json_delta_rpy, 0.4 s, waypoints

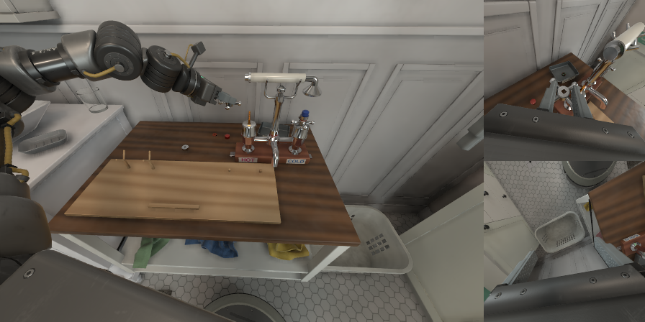R 472 -360 271, 0 0 -100, 0 100 0, 110. L 623 207 225, 65 -54 -53, -64 -77 0, 28. Base. Head 16 44. Camera 129 23 458, 69 20 -70, 27 -96 0

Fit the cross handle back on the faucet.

{"right": {"position": {"x": 0.0, "y": -0.7, "z": -0.3}}, "left": {"position": {"x": -1.9, "y": -66.3, "z": 1.5}, "rotation": {"roll": 0.2, "pitch": -0.4, "yaw": 6.6}, "grip": 0.12}, "base": {"forward": -0.1, "left": 0.0, "turn_left": 0.0}}
